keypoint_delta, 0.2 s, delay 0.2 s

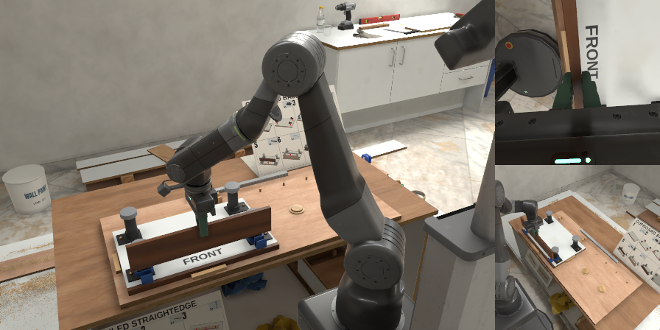R -143 698 937, 0 100 0, -40 0 92, 12. Base. Camera 1671, -2 48 88, 100 3 0

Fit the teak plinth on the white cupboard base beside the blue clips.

R500513501496500510505500489 B500500500
